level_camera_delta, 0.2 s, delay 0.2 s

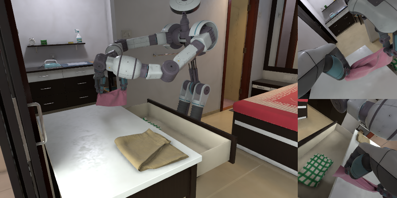R -204 382 1503, 0 100 1, 52 1 -86, 0, tips 18 53 151, 27 67 153, 6 67 152. L -350 381 1415, 0 100 0, 52 0 -85, 0, tips 20 -55 151, 27 -67 153, 6 -67 153. Base. Camera 1394, -1 30 95, 100 3 0

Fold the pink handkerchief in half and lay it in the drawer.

R544500507500500500500t507527487i502482492m500494497 L545501506500500500501t505474487i502519491m501508496 B500500500
